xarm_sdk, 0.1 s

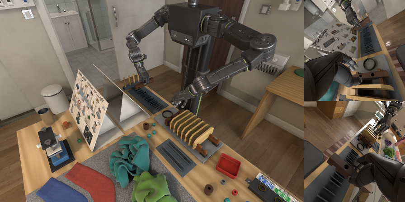R 402 -29 128, 0 -17 -99, 1 99 -17, 15, tips 13 26 104, 20 54 105, 5 54 105, -8 34 48, -18 34 43. L 404 309 142, 0 -1 -100, -47 89 -1, 25, tips 13 -21 105, 20 -57 106, 6 -58 105, -9 -34 55, -18 -32 50. Base. Camera 921 740 734, -46 -61 -65, -79 62 -2
right.set_servo_cartesian([401.6, -29.4, 128.2, -170.1, 0.0, 179.5])
right.set_gripper_position(162)
right.move_thumb(12.9, 25.9, 103.7)
right.move_index(19.8, 54.0, 105.1)
right.move_middle(5.0, 53.7, 105.3)
right.move_ring(-8.0, 34.0, 48.4)
right.move_little(-18.1, 34.2, 43.3)
left.set_servo_cartesian([403.8, 309.3, 142.4, -179.6, -0.1, -152.3])
left.set_gripper_position(260)
left.move_thumb(12.8, -20.6, 104.7)
left.move_index(19.6, -57.4, 105.8)
left.move_middle(5.6, -58.2, 105.2)
left.move_ring(-8.7, -33.8, 55.0)
left.move_little(-18.1, -32.4, 49.8)
base.move(0.0, 0.0, 0.0)

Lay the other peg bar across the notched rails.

right.set_servo_cartesian([401.8, -29.4, 128.3, -170.2, 0.0, 179.6])
right.set_gripper_position(6)
right.move_thumb(14.6, 41.3, 98.4)
right.move_index(18.9, 46.8, 103.0)
right.move_middle(4.6, 44.9, 101.9)
right.move_ring(-8.0, 35.0, 47.4)
right.move_little(-18.1, 35.1, 42.3)
left.set_servo_cartesian([404.0, 309.5, 142.6, -179.5, -0.1, -151.8])
left.set_gripper_position(261)
left.move_thumb(12.1, -21.0, 104.7)
left.move_index(19.5, -57.4, 105.8)
left.move_ring(-8.8, -33.7, 54.4)
left.move_little(-17.8, -32.4, 49.8)
